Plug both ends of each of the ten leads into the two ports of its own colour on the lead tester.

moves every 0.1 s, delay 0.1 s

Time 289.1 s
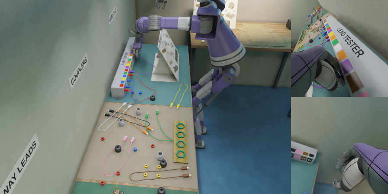C537 R530657755499600501410499544023t515528624i524565625m506566625r490540566e607626794 L480726682499600500511500599007t513464624i523442625m506442625r489457556e514649647

L491499500500501499500
hold
hold
L493500499t504480492i500510496m500510495
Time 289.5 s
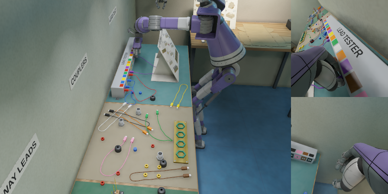C537 R530657755499600501410499544023t515528624i524565625m506566625r490540566e607626794 L480726682500600500511500599007t513464624i522442625m506442625r489457556e515650647

L494500499t501493498i500503499m500504499
L497500499t500501500i500499500m500499500
L501500499t500501500i500498500
L505502498501500500500t500501500i500498500m500498500
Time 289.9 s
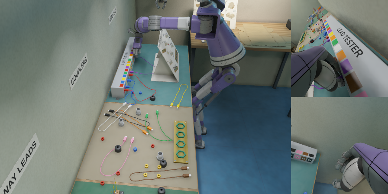C537 R530657755499600501410499544023t515528624i524565625m506566625r490540566e607625794 L480726682499600500511500599010t513466624i522441625m506441625r489457556e514649647

L509503498t500502500i500497500m500498500
L509503499t500503500i500496500m500496500
L506502500500499499500t500503500i500498500
Lt501503500i501499500r500502504
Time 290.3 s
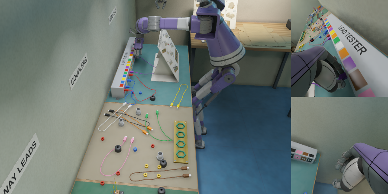C537 R529657755499600501410499544023t515528624i524565625m506566625r490540566e607626794 L483727681499600501511500599016t513468624i522437625m506437625r489457556e514649645

L501500500r501503506
Li501499500r501502507
Lt501500500i501499500r500501506
Lt505493500i498505500m498506500r500500504
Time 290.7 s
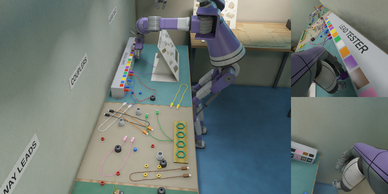C537 R529657755499600501410499544023t515528624i524565625m506566625r490540566e607626794 L484727681500600501510500599019t514470624i523436625m506436625r490460562e514649645

Lt505492500i498505500m498509497
Li498505500m499510496
Li500505500m500510496
Lt502494500i500505500m500508497
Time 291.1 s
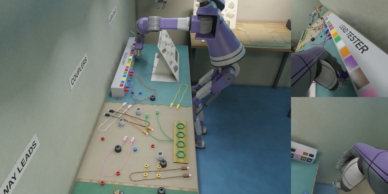C537 R529657755499600501410499544023t515528624i524565625m506566625r490540566e607626794 L484727681500600500510500599008t518465625i521440626m504444623r490460565e514649645

Lt502491499i500505500
Lt502487497i500506499
Lt502485496i499508498
Lt502485495i499510496
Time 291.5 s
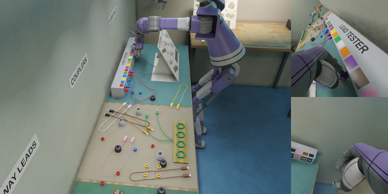C537 R529657755499600501410499544023t515528624i524565625m506566625r490540566e607626794 L484727681500600500510500599005t519465626i521442626m504448622r490460565e514649645

Lt501486495
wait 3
L499500500
L497500500
L495500501500501500500
L492499501
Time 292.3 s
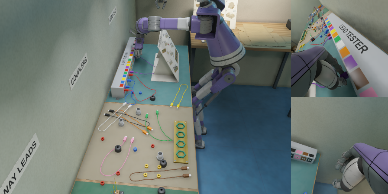C537 R530657755499600501410499544023t515528624i524565625m506566625r490540566e607626794 L483728681501600500511500599005t518465625i521442626m504448622r490460565e514650645

L489499501
L488499501
L487499501
L486499501
